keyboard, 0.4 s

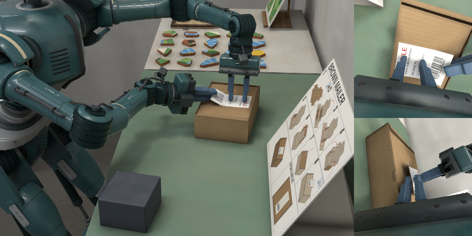R 93 720 1491, 91 21 37, 25 -97 -8, 9. L 169 725 1481, -3 99 -14, -97 1 25, 29. Base. Camera 814, 0 47 88, 100 1 0

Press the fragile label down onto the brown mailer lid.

R> a46 r23 s42 z31 L> a9 r14 w3 l1 z18
